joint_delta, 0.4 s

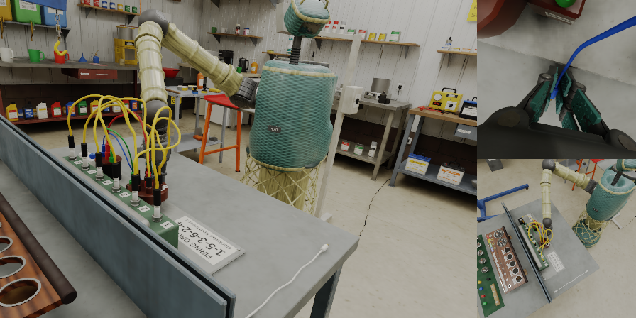R joints 129 33 33 105 -61 -54 63, 740 -222 20, 0 0 -100, -30 -95 0, 10. Torso joints 534. Base. Camera 1484 376 467, -87 -36 -34, -42 90 11

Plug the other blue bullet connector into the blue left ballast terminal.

R518502502500515484491491 B500500500
